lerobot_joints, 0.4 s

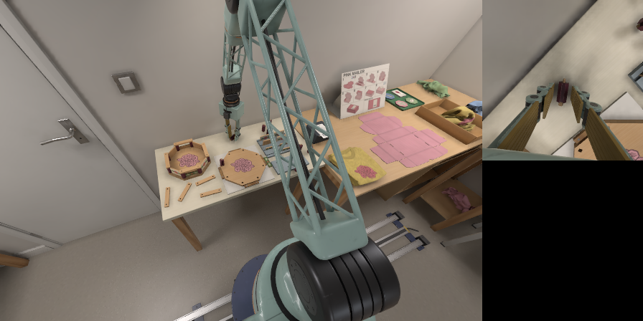R joints 5 54 96 0 29 47, 850 -70 27, 0 0 -100, -79 -61 0, 40. Torso joints 163. Camera 51 183 807, 59 -23 -78, -36 -93 0
{"j1.pos": 4.9, "j2.pos": 54.4, "j3.pos": 96.3, "j4.pos": -0.1, "j5.pos": 29.4, "j6.pos": 47.4, "grip.pos": 23, "t1.pos": 163.0}

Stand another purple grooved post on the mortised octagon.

{"j1.pos": 4.9, "j2.pos": 54.4, "j3.pos": 96.2, "j4.pos": -0.1, "j5.pos": 29.5, "j6.pos": 47.4, "grip.pos": 0, "t1.pos": 163.0}
